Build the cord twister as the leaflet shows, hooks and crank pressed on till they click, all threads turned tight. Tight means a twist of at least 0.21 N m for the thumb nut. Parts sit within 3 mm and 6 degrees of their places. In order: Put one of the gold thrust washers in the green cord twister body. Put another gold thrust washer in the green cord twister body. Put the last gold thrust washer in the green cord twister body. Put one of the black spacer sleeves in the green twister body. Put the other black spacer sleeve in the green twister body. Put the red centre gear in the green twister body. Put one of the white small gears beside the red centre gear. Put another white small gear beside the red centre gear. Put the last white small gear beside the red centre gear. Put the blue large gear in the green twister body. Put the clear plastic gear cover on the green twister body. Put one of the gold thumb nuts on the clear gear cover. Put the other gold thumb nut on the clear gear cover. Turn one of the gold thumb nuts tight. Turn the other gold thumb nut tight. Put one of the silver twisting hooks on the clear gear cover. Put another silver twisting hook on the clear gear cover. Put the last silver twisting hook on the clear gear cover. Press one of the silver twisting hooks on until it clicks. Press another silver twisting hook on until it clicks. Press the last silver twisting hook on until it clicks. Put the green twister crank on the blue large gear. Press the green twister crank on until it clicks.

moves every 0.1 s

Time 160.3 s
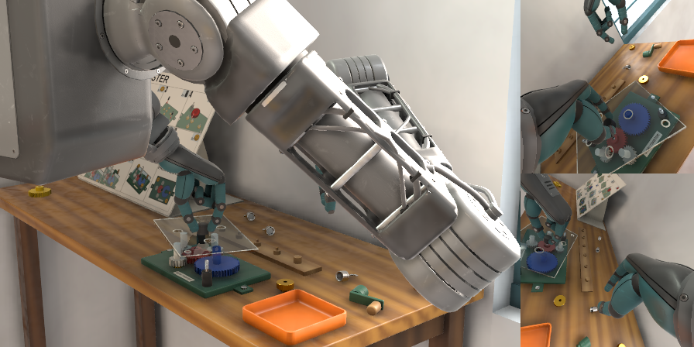C514 R526582540500600499490501599012t515528624i515566625m506543574r490540566e548563434 L476597560501600505405502469005t515468624i521441625m506455563r490457556e371525584

L500503499501497499500
L500504500500498500500
L500505500500499500500t506481493i497520491
L500505501
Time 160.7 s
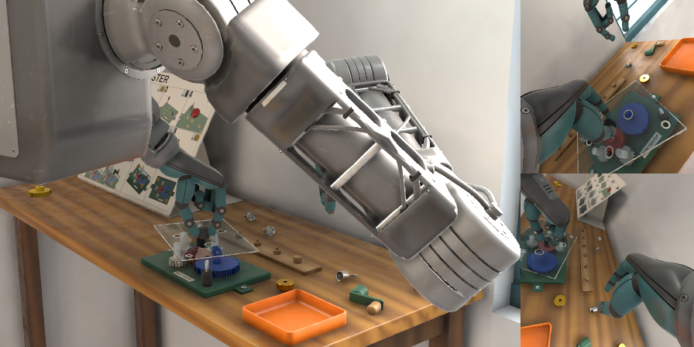C514 R526582540500600499490501599012t515528624i515566625m506543574r490540566e548562434 L476599560502600505406503466005t515468624i516441625m506455563r490457556e372526584

L500505500
L499505500i503518493
L500502500
hold
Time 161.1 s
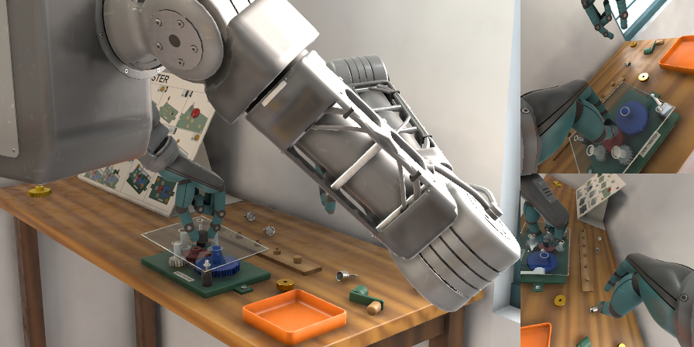C514 R526582540500600499490501599012t515528624i515566625m506543574r490540566e548562434 L476600560502600505406503466006t518469624i516441625m506455563r490457556e372527584

hold
hold
hold
L500495500
L500491500
